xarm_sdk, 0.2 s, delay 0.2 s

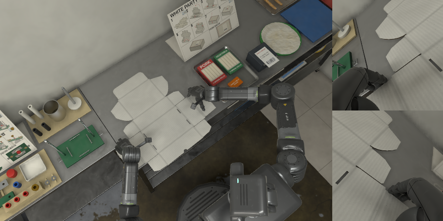R 549 -233 840, -10 0 -100, 99 4 -10, 96, tips 15 -12 123, 21 106 124, 4 109 125, -13 107 122, -28 104 102. L 531 201 840, -10 0 -100, -99 -4 10, 96, tips 15 12 123, 21 -106 124, 4 -108 125, -13 -107 122, -28 -104 102. Base. Camera 51 235 2261, 36 -20 -91, -58 -81 -5
right.set_servo_cartesian([548.6, -233.4, 839.7, -174.4, 0.1, 92.1])
right.set_gripper_position(850)
right.move_thumb(15.0, -12.0, 123.1)
right.move_index(21.0, 106.4, 124.0)
right.move_middle(3.9, 109.1, 124.7)
right.move_ring(-12.6, 106.7, 121.6)
right.move_little(-28.2, 104.4, 102.2)
left.set_servo_cartesian([531.3, 200.7, 839.8, 174.4, 0.0, -87.9])
left.set_gripper_position(850)
left.move_thumb(15.0, 12.0, 123.1)
left.move_index(21.1, -106.2, 124.0)
left.move_middle(4.0, -108.1, 124.8)
left.move_ring(-12.6, -106.9, 121.5)
left.move_little(-28.2, -104.4, 102.2)
base.move(0.0, 0.0, 0.0)

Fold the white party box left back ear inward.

right.set_servo_cartesian([495.6, -225.0, 837.7, -173.6, 0.2, 90.2])
right.move_thumb(14.9, -12.0, 123.1)
right.move_index(21.1, 105.6, 124.3)
right.move_middle(3.9, 105.0, 125.9)
right.move_little(-28.2, 104.3, 102.2)
left.set_servo_cartesian([494.3, 210.3, 839.1, 173.9, -0.1, -89.8])
left.move_index(21.1, -105.7, 124.2)
left.move_middle(4.0, -105.1, 125.8)
base.move(-0.2, -0.3, 0.0)
